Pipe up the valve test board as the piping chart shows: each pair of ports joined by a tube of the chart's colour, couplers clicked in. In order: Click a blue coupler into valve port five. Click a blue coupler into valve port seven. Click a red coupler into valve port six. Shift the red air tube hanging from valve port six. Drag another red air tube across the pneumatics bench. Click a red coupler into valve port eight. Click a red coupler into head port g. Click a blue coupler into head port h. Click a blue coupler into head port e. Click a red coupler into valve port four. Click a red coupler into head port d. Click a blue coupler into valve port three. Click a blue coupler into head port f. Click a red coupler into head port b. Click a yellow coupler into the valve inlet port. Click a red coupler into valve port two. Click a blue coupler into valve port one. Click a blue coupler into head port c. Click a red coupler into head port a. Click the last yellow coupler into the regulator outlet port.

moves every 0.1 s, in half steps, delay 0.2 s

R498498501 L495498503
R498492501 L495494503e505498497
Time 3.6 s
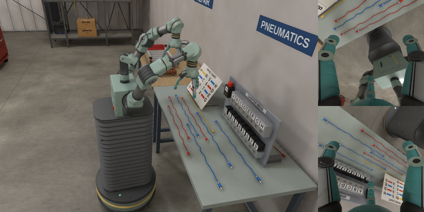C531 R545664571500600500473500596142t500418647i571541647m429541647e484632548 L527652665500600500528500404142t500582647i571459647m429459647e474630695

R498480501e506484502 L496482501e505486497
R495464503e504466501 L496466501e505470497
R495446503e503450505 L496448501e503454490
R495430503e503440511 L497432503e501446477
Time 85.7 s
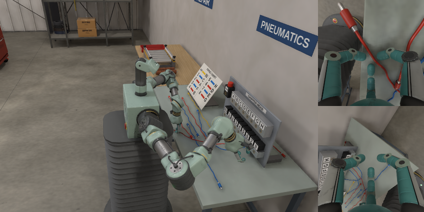C531 R602696469560579514423561483032t500476647i521512646m479512647e521672414 L534777616500600500564500577025t500522632i517490631m483490631e517695681

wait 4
L498500501
hold
hold
L498500501
L498502501
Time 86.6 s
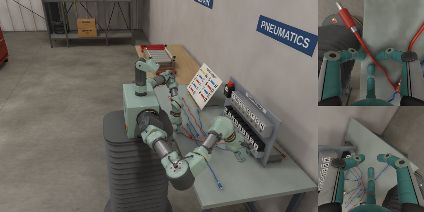C531 R602696469560579514423562483032t500476647i521512646m479512647e521672413 L534778616500600500564500577027t500521632i518489632m482489632e517696681

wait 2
Lt500499500i499501500m501501500
L498500501499498502500t500495500i496503500m504502500
hold
Lt500496500i496502500m504502500
L498496501500500500500t500497500i496502500m504502500
L498492501t500497501i496502501m504502501
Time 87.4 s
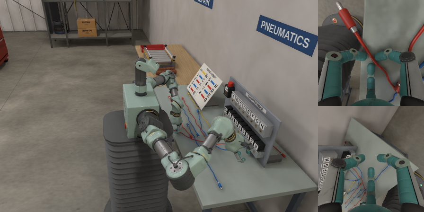C531 R602696469560579514423562483032t500476647i521512646m479512647e521672414 L534778616500600500564500577018t500517632i515491632m485491632e517696681

L498486501t500497501i496502501m504502501
L498478499t500496500i496502500m504503500
L498474499t500495500i495503500m505503500
L498474499t500495500i495503500m505503500
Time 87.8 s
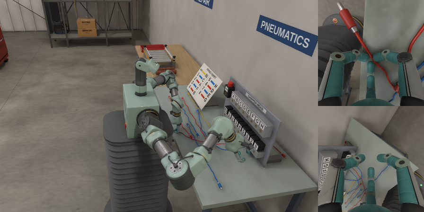C531 R602696469560579514423561483032t500476647i521512646m479512647e521672414 L534777616500600500564500577008t500512633i510494633m490494633e517695681

L498480501t500495500i495503500m505503500
Lt500495500
Lt500497498i496503497m504502497
Lt500496497i495503496m505503496
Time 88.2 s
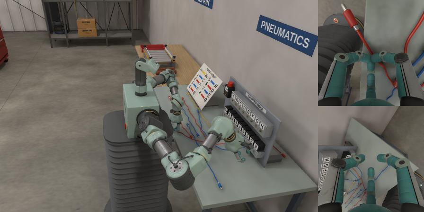C531 R602696469560579514423562483032t500476647i521512646m479512647e521672413 L534774616500600500564500577000t500508634i507496634m493496634e517693681

Lm506503496
hold
Lt500498498i496502497m504502497
Lt500505499i503499498m497498498
Lt500512500i510495499m490494499
Lt500513500i512493499m488493499
hold
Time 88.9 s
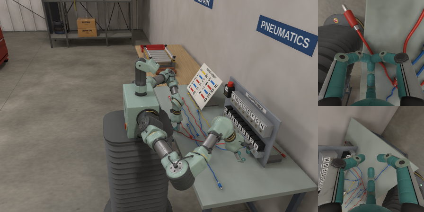C531 R602696469560579514423562483032t500476647i521512646m479512647e521672413 L534773616500600500564500577007t500513633i510495632m490495632e517693681

hold
hold
hold
hold
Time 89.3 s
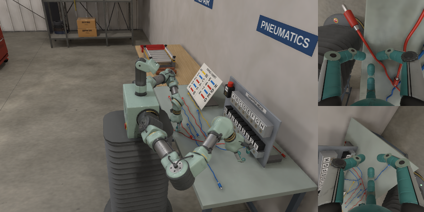C531 R602696469560579514423562483032t500476647i521512646m479512647e521672413 L534773616500600500564500577027t500522633i519489632m481489632e517693681

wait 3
L498502501
L498510501
L498518501
L498522501
L498522499
L498518499
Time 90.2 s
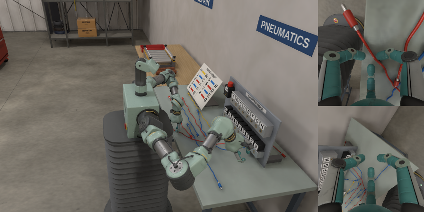C531 R602696469560579514423562483032t500476647i521512646m479512647e521672413 L534776616500600500564500577027t500522633i519489632m481489632e517695681

L498514501
L498508501
L498506501
hold
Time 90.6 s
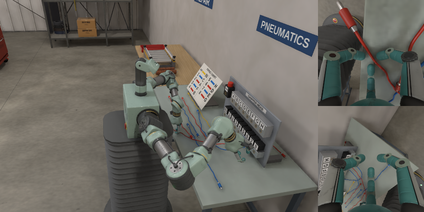C531 R602696469560579514423561483032t500476647i521512646m479512647e521672414 L534778616500600500564500577027t500521632i519489632m481489632e517696681

Li500500501m500500501
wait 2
Lt500496501i496502501m504502501
hold
Lt500496501
Lt500497501i496502501m504502501
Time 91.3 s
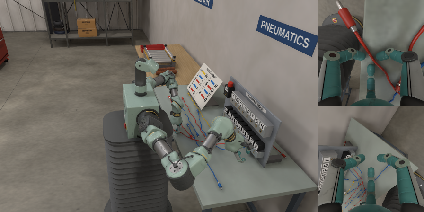C531 R602696469560579514423562483032t500476647i521512646m479512647e521672414 L534778616500600500564500577023t500519632i517490632m483490632e517696680

Lt500497501i496502501
Lt500497500m504502500
Lt500496500i496502500m504502500
Li496502500m504502500
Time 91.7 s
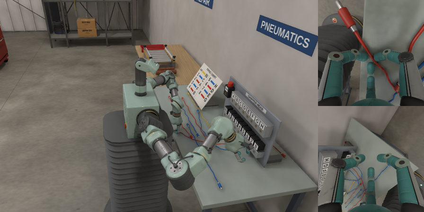C531 R602696469560579514423562483032t500476647i521512646m479512647e521672414 L535778616500600500564500577014t500515632i513493632m487493632e517696680

Lt500497501m503502501
Lt500496501i496502501m503502501
Lm504503500
Lt500500499i498501500m502502500
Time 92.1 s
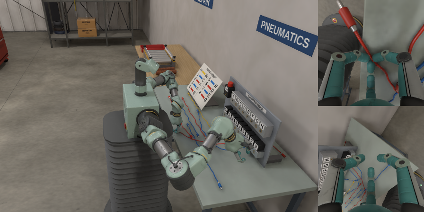C531 R602696469560579514423562483032t500476647i521512646m479512647e521672414 L535778616500600500564500577007t500512633i510494633m490494633e517696680

Lt500497498i496503497m504503497
Lt500494496i492504494m508505494
Lt500492495i490506493m510506493
hold
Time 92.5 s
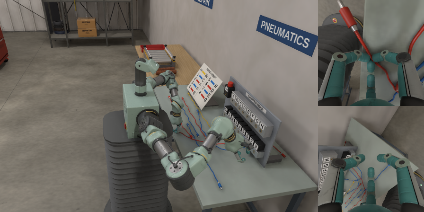C531 R602696469560579514423562483032t500476647i521512646m479512647e521672414 L534778616500600500564500577006t500511632i509495632m491495632e517696680

Li493505495
hold
hold
hold
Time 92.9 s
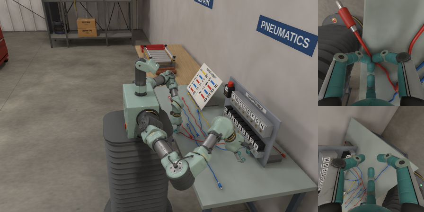C531 R602696469560579514423562483032t500476647i521512646m479512647e521672414 L535778616500600500564500577004t500511632i507495631m491495632e517696680

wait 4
L497500503
L497494503
L497488503
L497480503
L498474501
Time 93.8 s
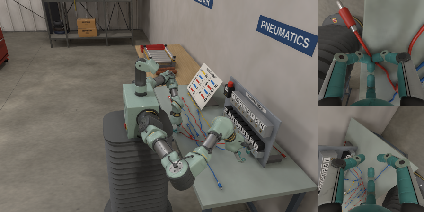C531 R602696469560579514423561483032t500476647i521512646m479512647e521672414 L534778616500600500564500577004t500511632i506495631m491495633e517696681

L498470501
L502466507e499472504
L508462515
L515462526500502500500
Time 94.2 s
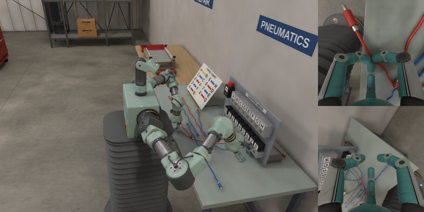C531 R602696469560579514423562483032t500476647i521512646m479512647e521672413 L535773617500600500564500577003t500511633i506495631m491495633e517693681

L521468535500506500500
L527476544500510500500
L531486549500512500500
L533492550500514500500
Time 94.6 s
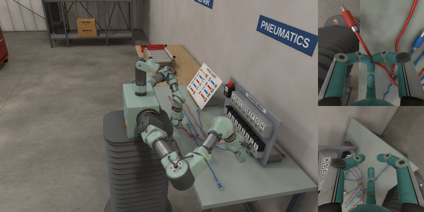C531 R602696469560579514423562483032t500476647i521512646m479512647e521672413 L538769621500600500565500576003t500511633i506495631m491495633e514688684

L533498550500514500500
L531506549500514500500
L528514546501512498500
L521528534
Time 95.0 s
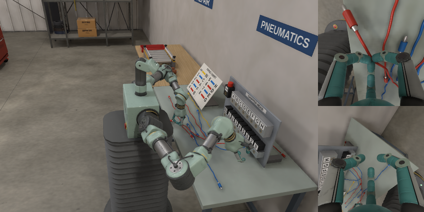C531 R602696469560579514423562483032t500476647i521512646m479512647e521672413 L544769630499600500572501570003t500511633i506495631m491495633e510686686

L513538521
L503542509500502500500
L501536504
L498522501
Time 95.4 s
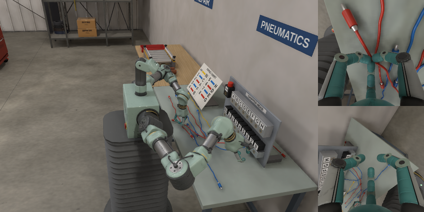C531 R602696469560579514423562483032t500476647i521512646m479512647e521672413 L546774633500600500573500568003t500511633i506495631m491495633e509688686

hold
hold
hold
L498500501
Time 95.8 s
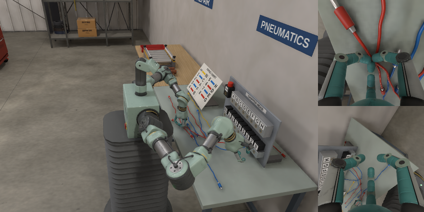C531 R602696469560579514423562483032t500476647i521512646m479512647e521672413 L546776633500600500574500568003t500511633i506495631m491495633e509690686

Lt500497497i499502497m505503495
Lt500505499i507497500m496498498
Lt500510501i513494502m490494500
Lt500511501i514494503m489493501
Lt500509501
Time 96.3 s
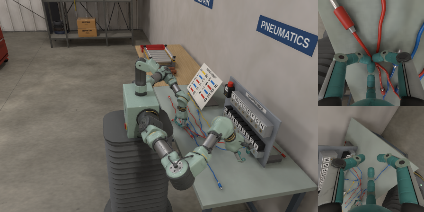C531 R602696469560579514423562483032t500476647i521512646m479512647e521672413 L546777633500600500574500568008t500514632i508494630m490494631e509690686

Lt500506500i504498500m497498500
Lt500504501
Lt500504501i501499500m499500500
hold
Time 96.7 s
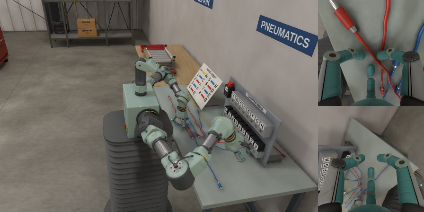C531 R602696469560579514423562483032t500476647i521512646m479512647e521672413 L546777633500600500574500568031t500524632i520489632m480488632e509690686

L498496499
L498492499
L498484499
L499466502t500500501e499478502
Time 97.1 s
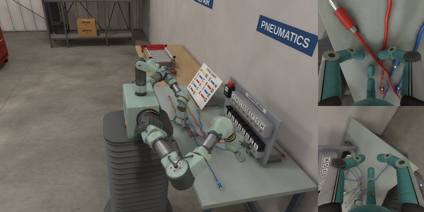C531 R602696469560579514423561483032t500476647i521512646m479512647e521672413 L546776633500600500574500568033t500526633i520488633m479488632e509690686

L498444501t500498500e497464503
L498422501t500497499e494450507
L498414501t500498499
L498432499t500499500
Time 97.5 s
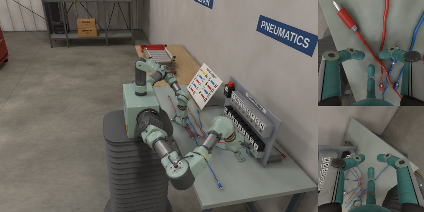C531 R602696469560579514423562483032t500476647i521512646m479512647e521672413 L546771633500600500574500568033t500526633i520488633m479488632e508685687

hold
hold
L498494501
hold
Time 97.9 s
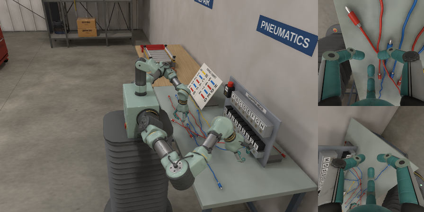C531 R602696469560579514423562483032t500476647i521512646m479512647e521672413 L546762633500600500574500568032t500524633i520488633m479488632e507680687

hold
Lt500502502i502499502m498498502
Lt500514510i513493510m487492510
Lt500532515i531482516m469482516
Lt500543512i541476512m459477512
